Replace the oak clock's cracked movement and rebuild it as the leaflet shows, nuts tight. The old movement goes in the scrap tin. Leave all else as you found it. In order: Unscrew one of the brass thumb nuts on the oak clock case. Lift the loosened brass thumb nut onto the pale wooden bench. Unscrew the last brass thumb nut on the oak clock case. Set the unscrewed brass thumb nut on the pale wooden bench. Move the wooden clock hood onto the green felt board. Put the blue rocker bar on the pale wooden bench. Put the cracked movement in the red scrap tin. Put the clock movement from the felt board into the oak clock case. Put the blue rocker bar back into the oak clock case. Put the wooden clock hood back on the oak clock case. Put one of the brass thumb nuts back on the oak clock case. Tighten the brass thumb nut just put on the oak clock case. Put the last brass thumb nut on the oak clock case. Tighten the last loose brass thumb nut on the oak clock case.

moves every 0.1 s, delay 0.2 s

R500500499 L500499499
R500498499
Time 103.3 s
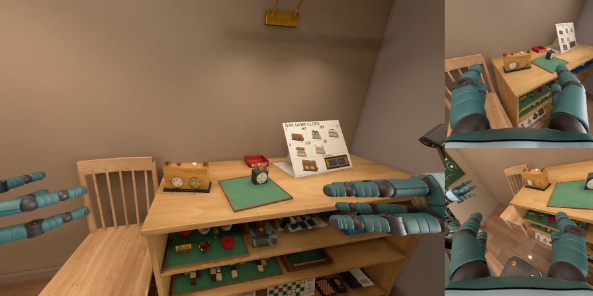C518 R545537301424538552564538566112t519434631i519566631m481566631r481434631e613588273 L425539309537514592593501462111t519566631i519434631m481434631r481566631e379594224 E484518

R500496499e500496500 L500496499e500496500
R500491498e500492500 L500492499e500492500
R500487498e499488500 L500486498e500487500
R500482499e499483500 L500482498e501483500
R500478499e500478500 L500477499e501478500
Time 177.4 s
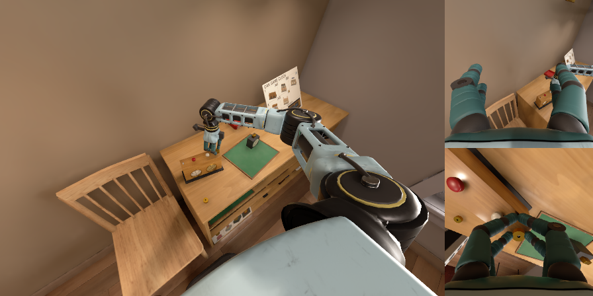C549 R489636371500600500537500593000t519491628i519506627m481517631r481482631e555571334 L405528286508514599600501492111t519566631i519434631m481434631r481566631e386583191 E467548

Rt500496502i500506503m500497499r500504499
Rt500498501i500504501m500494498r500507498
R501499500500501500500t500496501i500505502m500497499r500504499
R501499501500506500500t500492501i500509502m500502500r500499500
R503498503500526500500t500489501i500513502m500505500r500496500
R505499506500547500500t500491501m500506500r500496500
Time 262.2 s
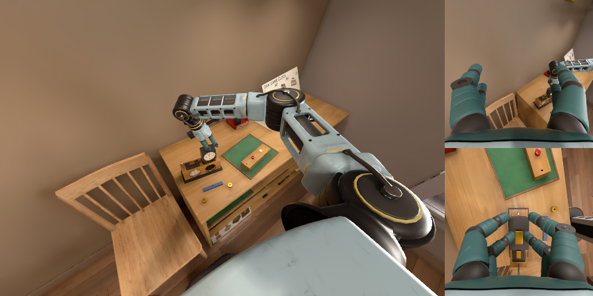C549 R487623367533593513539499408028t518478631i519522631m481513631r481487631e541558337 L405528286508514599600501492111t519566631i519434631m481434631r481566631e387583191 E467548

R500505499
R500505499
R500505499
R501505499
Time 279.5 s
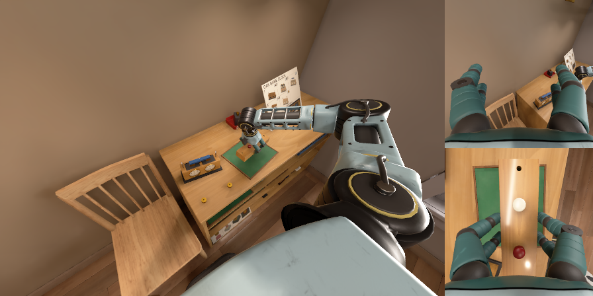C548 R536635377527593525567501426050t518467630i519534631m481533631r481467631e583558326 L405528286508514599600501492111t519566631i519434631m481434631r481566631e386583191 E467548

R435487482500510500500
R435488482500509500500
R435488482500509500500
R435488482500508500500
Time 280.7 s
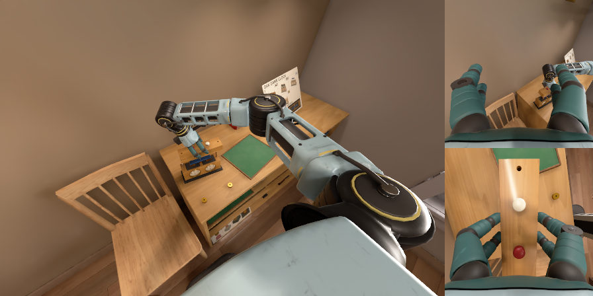C549 R474625361535593514540499408050t518467630i519534631m481533631r481467631e528561335 L405528286508514599600501492111t519566631i519434631m481434631r481566631e387583191 E467548

hold
hold
hold
hold
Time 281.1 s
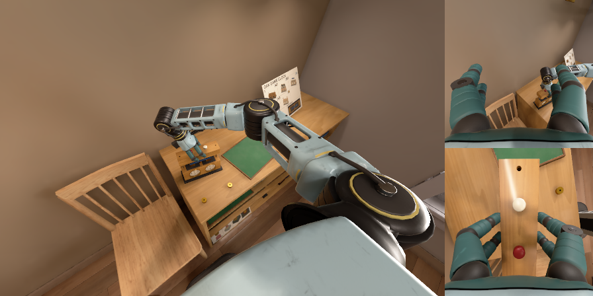C549 R472629361534593515539500408050t518467630i519534631m481533631r481467631e526563334 L405528286508514599600501492111t519566631i519434631m481434631r481566631e387584191 E467548

hold
hold
R503499500
hold
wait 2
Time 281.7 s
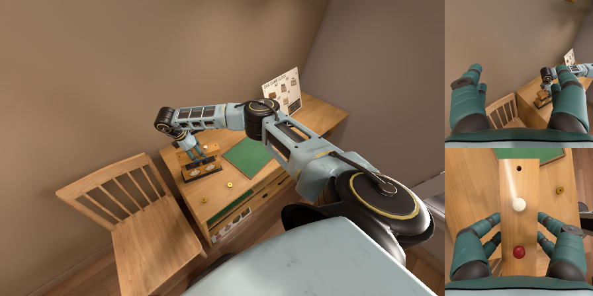C549 R472630361534593515539500408050t518467630i519534631m481533631r481467631e526563334 L405528286508514599600501492111t519566631i519434631m481434631r481566631e387584191 E467548

hold
R501508499
R501516499499499500500
R501521499
R501519499
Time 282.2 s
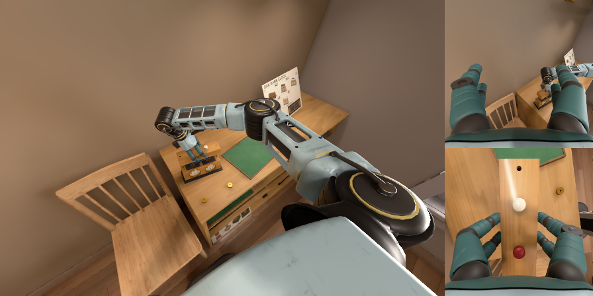C549 R473630361534593515539500408050t518467630i519534631m481533631r481467631e526563334 L405528286508514599600501492111t519566631i519434631m481434631r481566631e387584191 E467548

R500513499
R501507499
R501502499501500500500
hold
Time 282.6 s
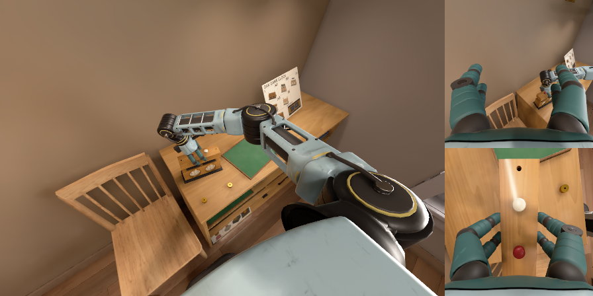C549 R472637361534593514540499408050t518467630i519534631m481533631r481467631e525567333 L405528286508514599600501492111t519566631i519434631m481434631r481566631e387584191 E467548

hold
hold
R501500500
R501502500
R501504500
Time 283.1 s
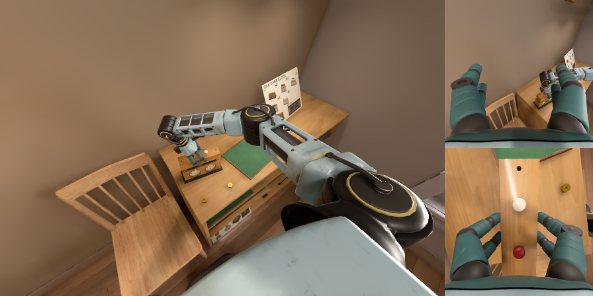C549 R472638361535593515540500408050t518467630i519534631m481533631r481467631e525567333 L405528286508514599600501492111t519566631i519434631m481434631r481566631e387584191 E467548

R501505499
R501506499
R502506499
R502506499
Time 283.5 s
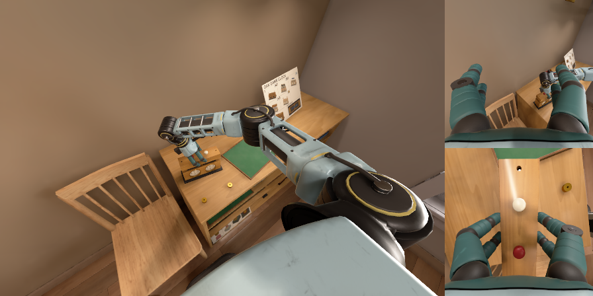C549 R472639361535593515540500408050t518467630i519534631m481533631r481467631e524568332 L405528286508514599600501492111t519566631i519434631m481434631r481566631e387584191 E467548

R501506499
R501505499
R501505500
R501504500
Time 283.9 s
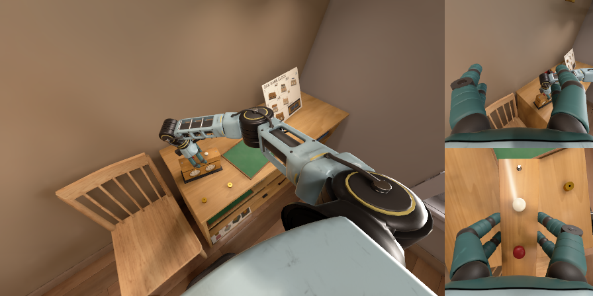C549 R472642361535593515540500408050t518467630i519534631m481533631r481467631e524569332 L405528286508514599600501492111t519566631i519434631m481434631r481566631e387584191 E467548

hold
hold
hold
Rt500507499i500489498m500488498r500511498
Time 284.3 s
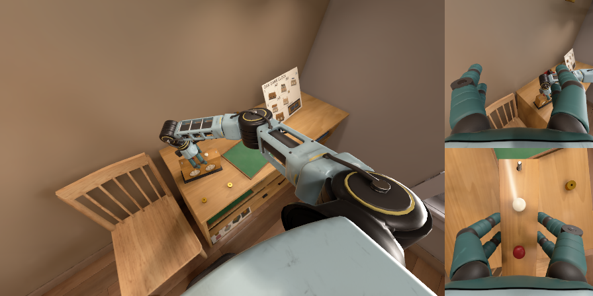C549 R472643361535593515540500408050t518467630i519534631m481533631r481467631e523569332 L405528286508514599600501492111t519566631i519434631m481434631r481566631e387584191 E467548

Rt500501500i500501500m500501500r500501500
Rt500498500i500502500m500502500r500498500
R502500499t500496500i500504500m500504500r500496500
Rt500492500i500507500m500507500r500492500
Rt500491500i500507500m500507500r500492500
Rt500495500i500505500m500505500r500494500
Ri500502500r500498500
hold
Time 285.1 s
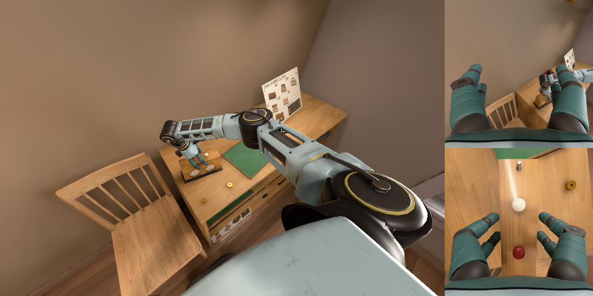C549 R472643361535593515540500408064t518460631i519540631m481540631r481460631e524569332 L405528286508514599600501492111t519566631i519434631m481434631r481566631e387584191 E467548

R501499500
R501497500
R501496500
R501490499
R501482499
R501474499
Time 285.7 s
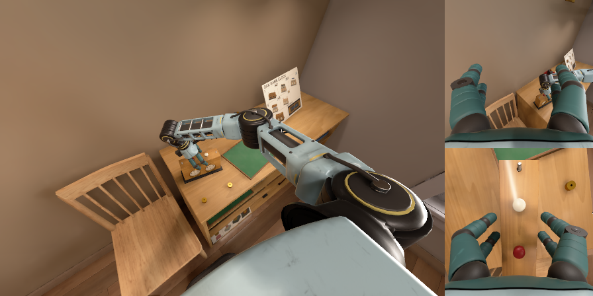C549 R472643361535593515540500408068t518458631i519542631m481542631r481458631e524569332 L405528286508514599600501492111t519566631i519434631m481434631r481566631e387584191 E467548

R502469499
R502473499
R502483500
hold
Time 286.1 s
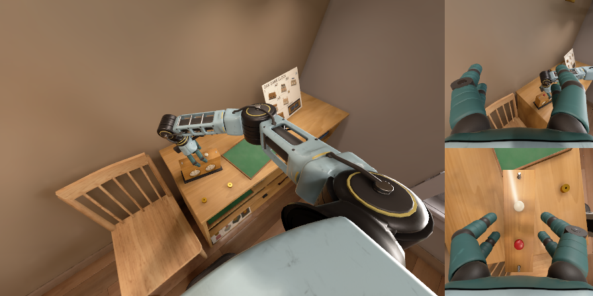C549 R472635361534593515540500408068t518458631i519542631m481542631r481458631e525566333 L405528286508514599600501492111t519566631i519434631m481434631r481566631e387584191 E467548

R501498500
hold
hold
R508492496505499505500t500513500i500488500m500488500r500512500
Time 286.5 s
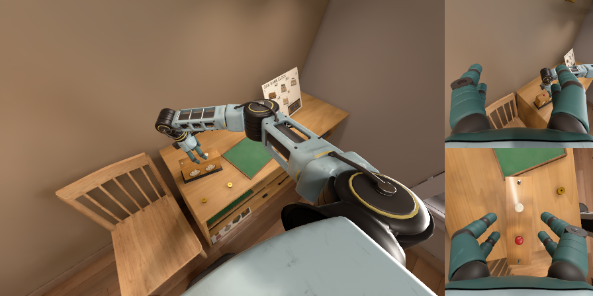C549 R472631361534593515540500408068t518458631i519542631m481542631r481458631e526564334 L405528286508514599600501492111t519566631i519434631m481434631r481566631e387584191 E467548

R516487492511497510500e538487511
R532493485513496516500t500512500i500488500m500488500r500512500e564489512
R546506478511495521500t500507500i500489500m500489500r500511500
R555515473506495522500i500494499m500494499r500506499
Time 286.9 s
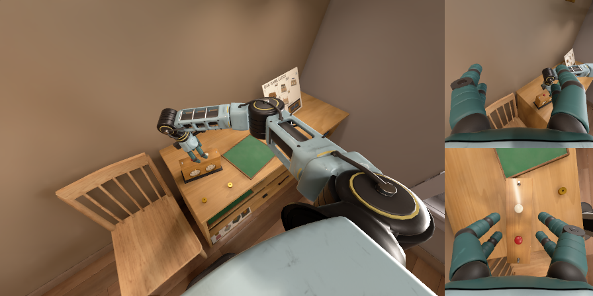C549 R474629360530593521541507409053t518466631i519535631m481535631r481465631e532562335 L405528286508514599600501492111t519566631i519434631m481434631r481566631e387584191 E467548

R558519471501495520500t500504500i500496500m500496500r500504500
R558520472495496515500t500504500i500494499m500494499r500506499
R556521473490497511500t500509498i500485497m500486497r500514497
R552525475484499508500t500502499i500496499m500496499r500504499
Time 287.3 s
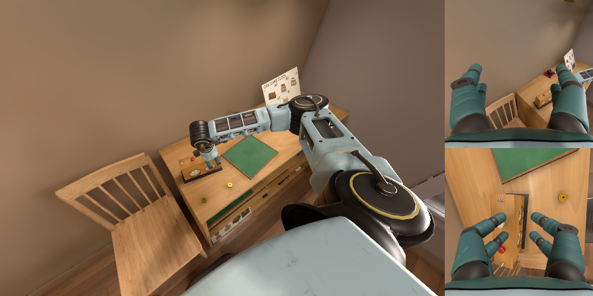C549 R489632353505595532542527414037t518473631i519526631m481526631r481474631e560562335 L405528286508514599600501492111t519566631i519434631m481434631r481566631e386584191 E467548

R546530479480501504500t500499501i500502501m500502501r500498501
R535536484479503499500
R524540490481503494500t500498501
R513536494487502494500
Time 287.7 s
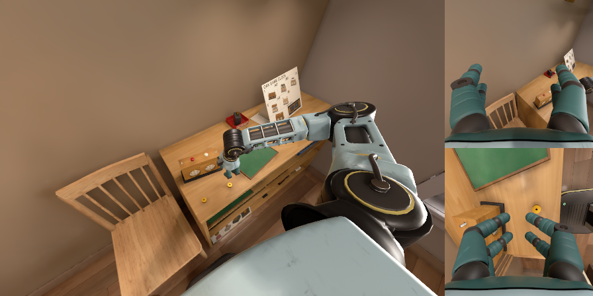C548 R507641344494598518541518411025t518478630i519519630m481520630r481480630e582562327 L405528286508514599600501492111t519566631i519434631m481434631r481566631e386584191 E467548

R506529497i500501500
R503517498
R502509498
hold
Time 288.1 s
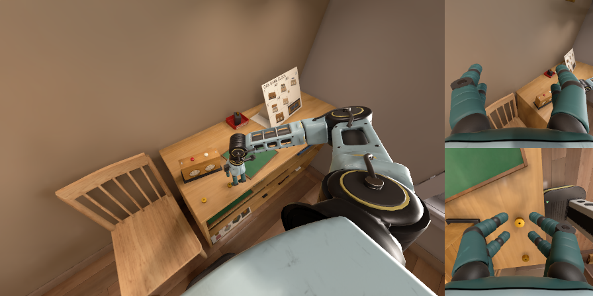C549 R513653341500600500539500408032t518476631i519524631m481524631r481476631e581565326 L405528286508514599600501492111t519566631i519434631m481434631r481566631e386583191 E467548

hold
hold
hold
hold
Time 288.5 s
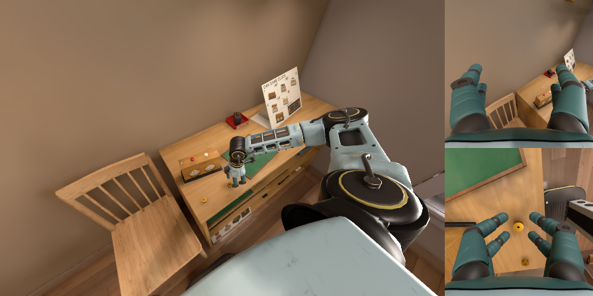C548 R514656341500600500539500408032t518476631i519524631m481524631r481476631e580566327 L405528286508514599600501492111t519566631i519434631m481434631r481566631e386583191 E467548

R500499499
R499499499
hold
hold
hold
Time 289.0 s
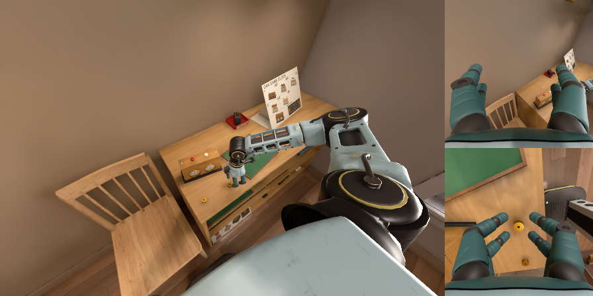C548 R513656341500600500539500408032t518476631i519524631m481524631r481476631e580566327 L405528286508514599600501492111t519566631i519434631m481434631r481566631e386583191 E467548

hold
R499509499e494501503
R498519499e489504505
R498524499e489508504
R499521499e490509503
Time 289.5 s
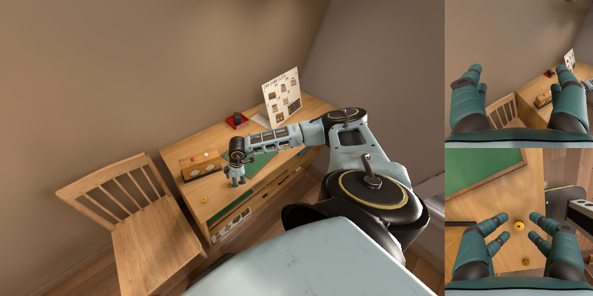C548 R513656341500600500539500408032t518476631i519524631m481524631r481476631e579566327 L405528286508514599600501492111t519566631i519434631m481434631r481566631e386583191 E467548

R500514499
R501508499
hold
hold
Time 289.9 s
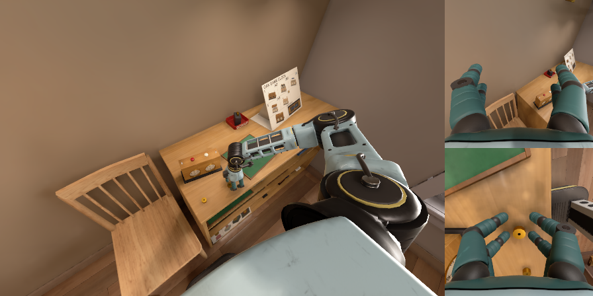C549 R513664340500600500539500408032t518476631i519524631m481524631r481476631e576568328 L405529286508514599600501492111t519566631i519434631m481434631r481566631e386584191 E467548

hold
Rt500506500i500495500m500495500r500505500
Rt500510500
Rt500505500i500495500m500495500r500505500
R501499499500501500500t500505500i500495500m500495500r500505500
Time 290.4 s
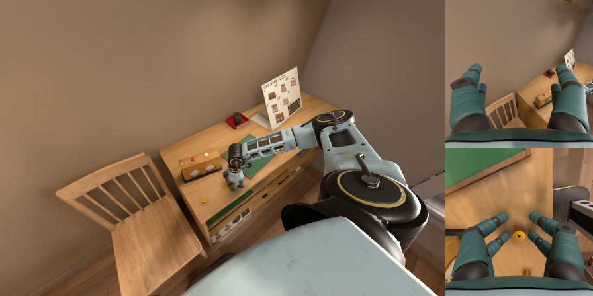C548 R513665341500600500539500408031t518477631i519524631m481524631r481476631e576569328 L405528286508514599600501492111t519566631i519434631m481434631r481566631e386584191 E467548

Ri500495500m500495500r500505500
Rt500501500i500499500m500499500r500501500
Rt500502499i500495498m500494498r500506498
R500500500t500505498i500491497m500489496r500511496
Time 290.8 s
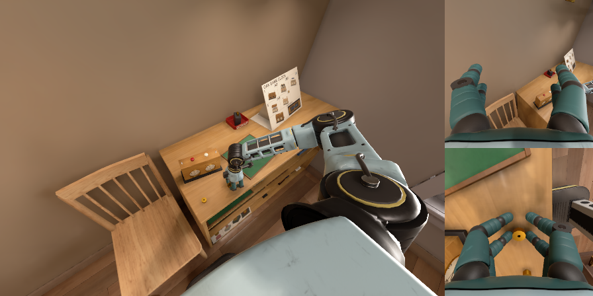C548 R513665340500600500539500408017t518484631i519518631m481519631r481482632e576569328 L405528286508514599600501492111t519566631i519434631m481434631r481566631e386584191 E467548

Rt500507497i500489496m500487495r500514495
R500500500500499500500m500487495r500513495
hold
hold
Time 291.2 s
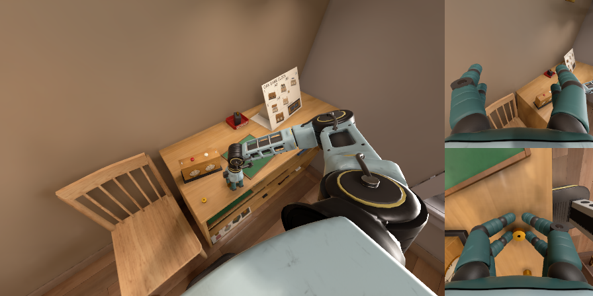C549 R513665341500600500539500408005t518489629i519510629m481518631r481483631e576569328 L405528286508514599600501492111t519566631i519434631m481434631r481566631e386584191 E467548

R500487499
R500473500501500500500
R497456504506500503500
R494447510512500506500
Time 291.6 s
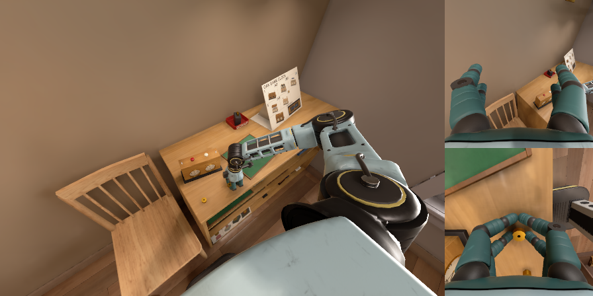C549 R513664341500600500539500408000t518491628i519506627m481517631r481483631e576569328 L405528286508514599600501492111t519566631i519434631m481434631r481566631e386584191 E467548

R488445520515500508500
R482449529515500508500
R476456539510501506500
R472462546504501503500
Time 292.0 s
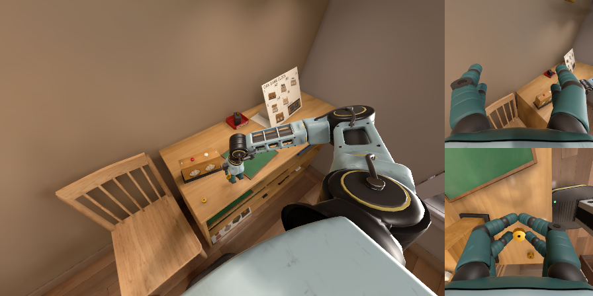C548 R510648344494599511539512409000t518491628i519506627m481517631r481483631e582563326 L405528286508514599600501492111t519566631i519434631m481434631r481566631e386584191 E467548

R470466550497500498500e465492520
R470471548491500495500e453493523
R476482538487500493500e452495520
R483494525486500492500
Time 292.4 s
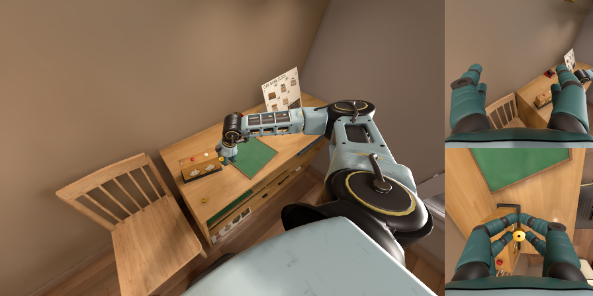C548 R501634359491598517538520410000t518491628i519506627m481517631r481483631e577560329 L405528286508514599600501492111t519566631i519434631m481434631r481566631e386584191 E467548

R492501513490500494500
R496502505494500497500
R500501501498500499500
hold
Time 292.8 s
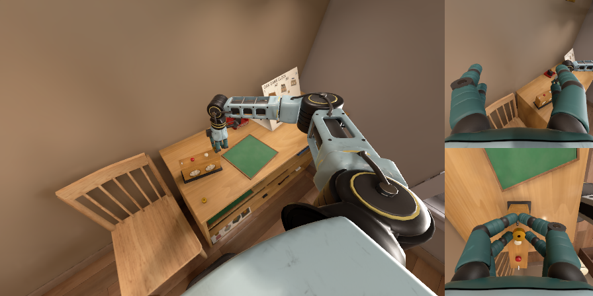C549 R495631370499600501539502408000t518491628i519506627m481517631r481483631e562560335 L405529286508514599600501492111t519566631i519434631m481434631r481566631e387584191 E467548

hold
hold
hold
R502501500
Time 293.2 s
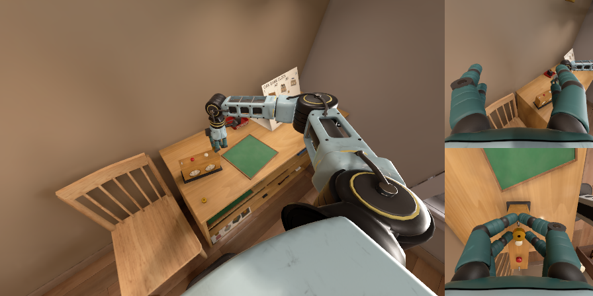C549 R495631370500600499539499408000t518491628i519506627m481517631r481483631e560560335 L405529286508514599600501492111t519566631i519434631m481434631r481566631e387584191 E467548

R503503500
R504505501
R504505501
R503506500
R501506499
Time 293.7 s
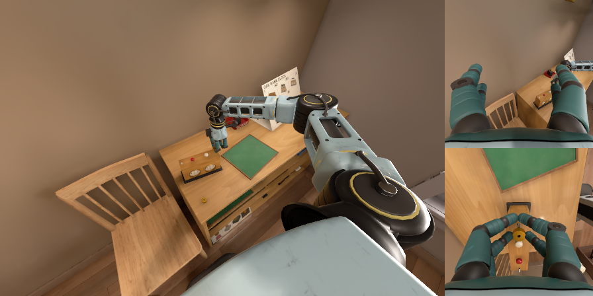C549 R495632371500600500539499408000t518491628i519506627m481517631r481483631e561560335 L405529286508514599600501492111t519566631i519434631m481434631r481566631e387584191 E467548

R501506499
R500506499
R501506499
R501506499
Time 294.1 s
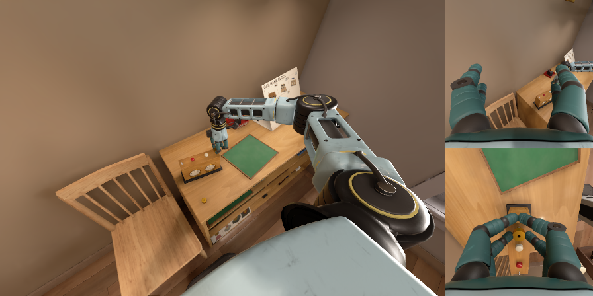C549 R496634371500600500539499408000t518491628i519506627m481517631r481483631e561561335 L405529286508514599600501492111t519566631i519434631m481434631r481566631e387584191 E467548

hold
hold
hold
hold
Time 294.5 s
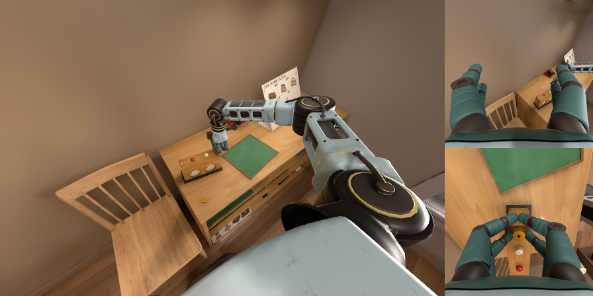C549 R496636371500600500539500408000t518491628i519506627m481517631r481483631e560562335 L405529286508514599600501492111t519566631i519434631m481434631r481566631e387584191 E467548

hold
R501500499
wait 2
R502500497500511500500
R502500495500525500500
R502500493500544500500
R501500490500559500500
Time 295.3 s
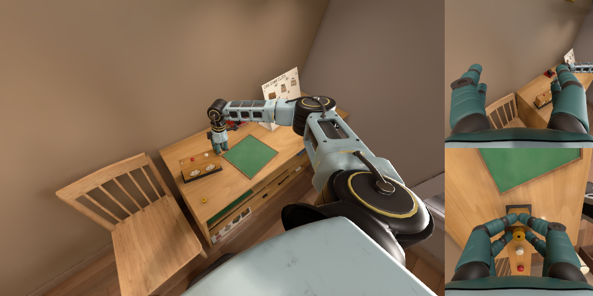C549 R496636371500600500533500406000t518491628i519506627m481517631r481483631e561562335 L405529286508514599600501492111t519566631i519434631m481434631r481566631e387584191 E467548

R500500489500569500500
R497501489500573500500
R495500490499574500500e496501501
R493500492499574500500e495500501
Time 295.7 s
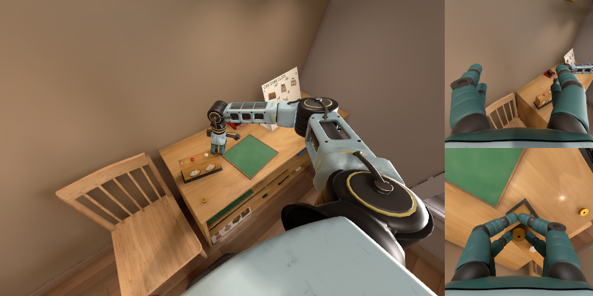C549 R496637368500600500465500406000t518491628i519506627m481517631r481483631e562563335 L405529286508514599600501492111t519566631i519434631m481434631r481566631e387584191 E467548

R492500494499574501500e493500502
R491500496500571500500
R494500497500550500500
R497500499500526500500
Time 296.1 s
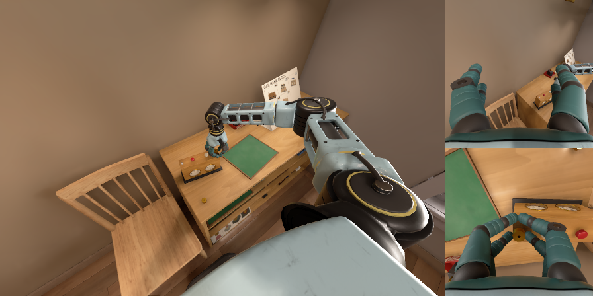C548 R493636365500600500405500468000t518491628i519506627m481517631r481483631e561563335 L405528286508514599600501492111t519566631i519434631m481434631r481566631e387584191 E467548

R500500499
hold
hold
R501499498500498500500m500488496
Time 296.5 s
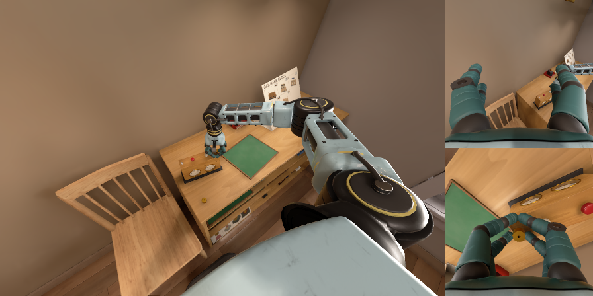C549 R492636365500600500400500501000t518491628i519506627m481517631r481483631e560563335 L405528286508514599600501492111t519566631i519434631m481434631r481566631e387583191 E467548

R502498498500493500500t500497501i500504501m500492497r500508497
R505498498500475500500t500490502i500511502m500500499r500500499
R508499500500454500500t500486503i500516504m500505500r500495500
R510499502500439500500i500514503m500506500r500494500
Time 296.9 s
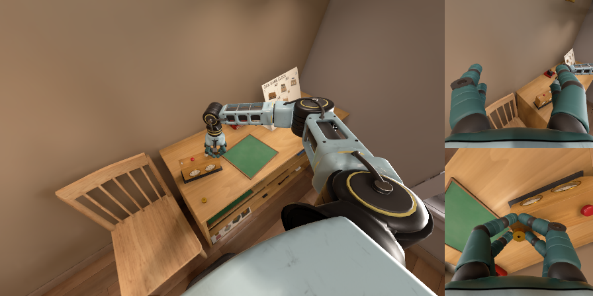C549 R492636365500600500400500496001t518490628i519508628m481518631r481483631e560563335 L405528286508514599600501492111t519566631i519434631m481434631r481566631e387583191 E467548

R510499504500433500500r500494500
R509499506500432499500r500497500
R507499509500431499500m500501500
R505500510501431500500e498496501
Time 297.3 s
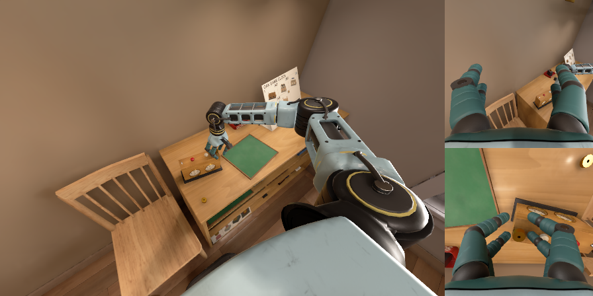C548 R495636366500600500426500432028t518478631i519522631m481523631r481477631e562563335 L405528286508514599600501492111t519566631i519434631m481434631r481566631e386583191 E467548

R503499510501431500500
R501499510501431500500
R498499510500432500500
R496500509500432500500
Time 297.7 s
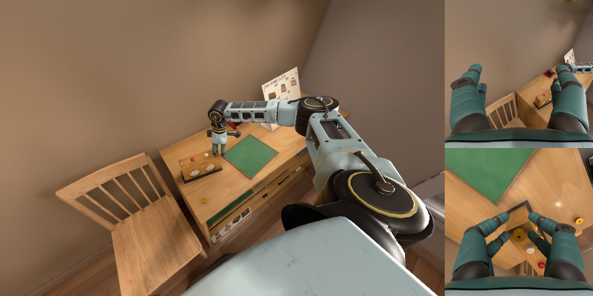C549 R497636369500600500500500400029t518477631i519523631m481524631r481476631e562562335 L405529286508514599600501492111t519566631i519434631m481434631r481566631e387584191 E467548

R494500508500432500500
R493499507501431500500
R491499505501431500500
R490499503501431501500
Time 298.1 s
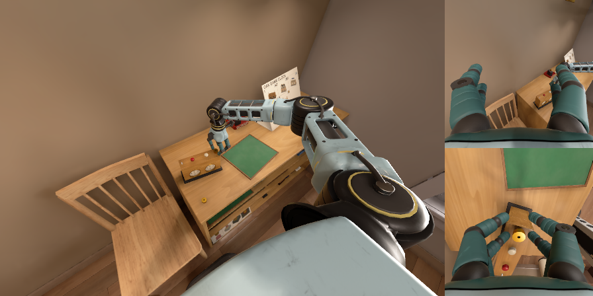C549 R495636373500600499573499432029t518477631i519523631m481524631r481476631e559562335 L405529286508514599600501492111t519566631i519434631m481434631r481566631e387584191 E467548

R490499500501431501500e488497503
R490499498500431500500
R490499496501432500500
R491499494500432500500
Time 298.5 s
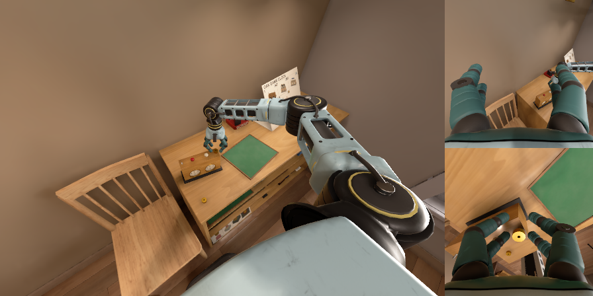C549 R492636374500600500600500508029t518477631i519523631m481524631r481476631e556562336 L405529286508514599600501492111t519566631i519434631m481434631r481566631e387584191 E467548

R492500493500435500500
R496500494500454500500
hold
R500499498
